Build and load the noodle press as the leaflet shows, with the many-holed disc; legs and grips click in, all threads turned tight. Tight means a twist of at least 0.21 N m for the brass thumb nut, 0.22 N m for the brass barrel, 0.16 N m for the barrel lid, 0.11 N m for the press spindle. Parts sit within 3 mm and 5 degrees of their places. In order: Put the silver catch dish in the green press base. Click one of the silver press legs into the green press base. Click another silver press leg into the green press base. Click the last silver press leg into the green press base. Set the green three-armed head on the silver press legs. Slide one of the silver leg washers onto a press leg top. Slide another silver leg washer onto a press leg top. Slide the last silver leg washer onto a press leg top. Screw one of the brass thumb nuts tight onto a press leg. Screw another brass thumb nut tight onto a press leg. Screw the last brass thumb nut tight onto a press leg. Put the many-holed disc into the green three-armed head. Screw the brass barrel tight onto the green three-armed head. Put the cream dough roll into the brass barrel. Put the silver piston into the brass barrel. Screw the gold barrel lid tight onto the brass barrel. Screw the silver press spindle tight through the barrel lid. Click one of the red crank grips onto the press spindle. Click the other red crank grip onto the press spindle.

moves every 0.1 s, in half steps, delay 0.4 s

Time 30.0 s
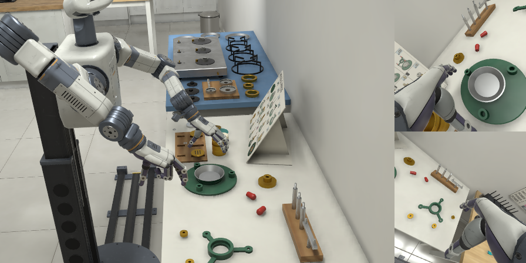C527 R464679522500600500600500505096t515488623i524605624m506606625r490540566l479539560e381575523 L494732661502600497405503531096t515528614i521378614m504377615r488378612l471381591e446677748

L493474628502430502500e460466536
L493474624502436504500
L492476618502442504500
L493478608502452502500
L495480590500466502500
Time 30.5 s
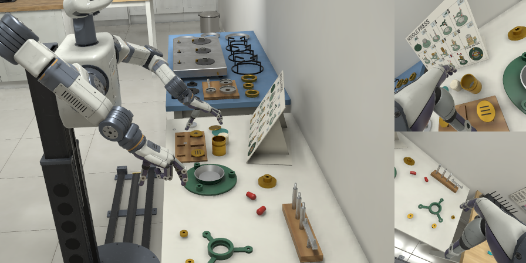C527 R464679522500600500600500505096t515488623i524605624m506606625r490540566l479539560e381575523 L492724695502600499406501466096t515528614i521378614m504377615r488378612l471381591e432670761

L496484576500476502500
L497490550502484500500
L498496522
L500498504
hold
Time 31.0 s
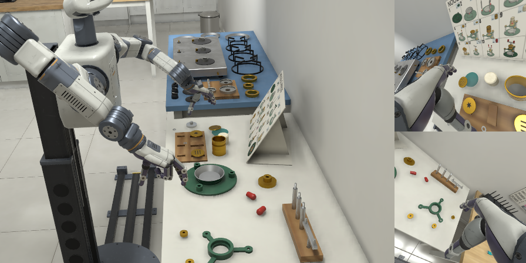C527 R464679522500600500600500505096t515488623i524605624m506606625r490540566l479539560e381575523 L490718724500600499430499429096t515528614i521378614m504377615r488378612l471381591e420659770

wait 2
R506500499500500498500
R515500494503502494500
R523498488503502490500
R534498483506502485500
R544498479506504481500
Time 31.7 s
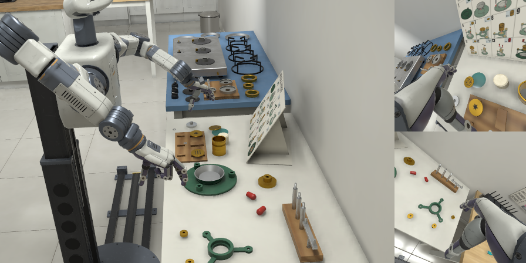C527 R464679522500600500600500505096t515488623i524605624m506606625r490540566l479539560e381575523 L489717728500600500433500425096t515528614i521378614m504377615r488378612l471381591e417656771

R553498473506506479500
R560500468506510477500
R566502465507512473500
R573502459505512470500e513566453
R577506454505514472500e519576452
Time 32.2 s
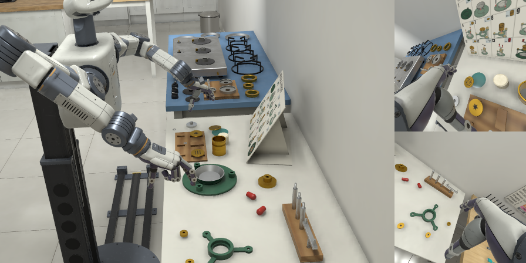C527 R472679519511599504599489502096t515488623i524605624m506606625r490540566l479539560e380582517 L489717728500600500433500425096t515528614i521378614m504377615r488378612l471381591e417656771

R582512450505518474500e527584453
R585518453504520476500e535590455
R587524455504522480500e544592460
R591530459504524484500e556590468
R592538467503522488500e567590475
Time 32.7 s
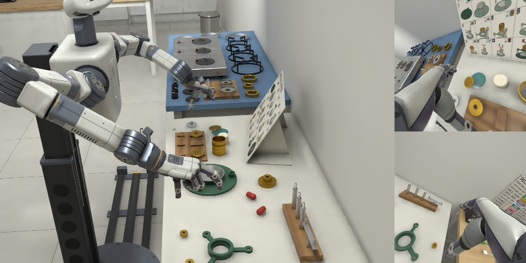C527 R491679509535593507593465491096t515488623i524605624m506606625r490540566l479539560e383598505 L489717728500600500433500425096t515528614i521378614m504377615r488378612l471381591e417656771

R595544478503522494500e576590482
R598548490502522500500e585584491
R596554506501518506500
R594552522503514510500e597572510
R592550540503512514500e604562521
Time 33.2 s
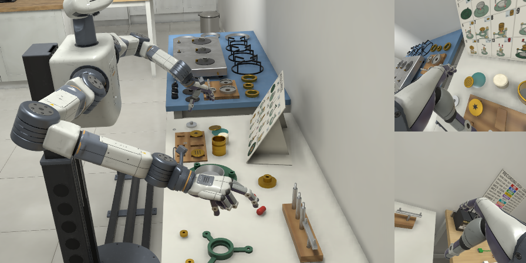C527 R516686497551586503583452471096t515488623i524605624m506606625r490540566l479539560e397622495 L489717728500600500433500425096t515528614i521378614m504377615r488378612l471381591e417656771

R593542556500508518500e606546529
R585536569500502522500
R580528579500498522500
R571520586500494522500
R563512593499492524500
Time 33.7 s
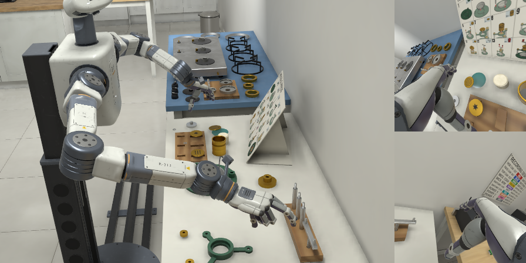C527 R541700500545589498580459457096t515488623i524605624m506606625r490540566l479539560e422643496 L489717728500600500433500425096t515528614i521378614m504377615r488378612l471381591e418656771

R554504594499490524500e585498555
R547498593500488522500e575488554
R541490591498486518500
R531486584498486518500
R524484575498486516500e549488547 L500500500
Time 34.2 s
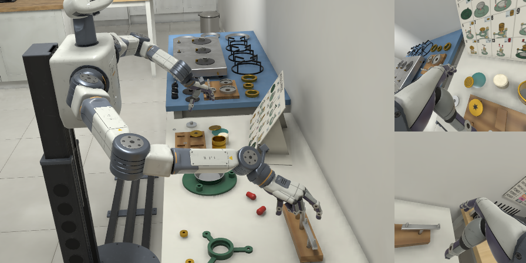C527 R561708521525597499589477460096t515488623i524605624m506606625r490540566l479539560e448650509 L489717728500600500433500425096t515528614i521378614m504377615r488378612l471381591e418656771

R519484566499486512500e540484540
R514486556499488510500e531486533
R510488543499492508500e521492526
R505490531499494506500e518492520
R504492517
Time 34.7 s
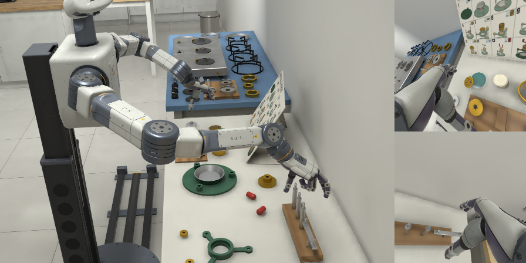C527 R570706545507600500596493472096t515488623i524605624m506606625r490540566l479539560e466647523 L489717728500600500433500425096t515528614i521378614m504377615r488378612l471381591e418656771

hold
hold
hold
R500508500t500510501i500486501m500489500
R500516502t500512501i500485501m500488500
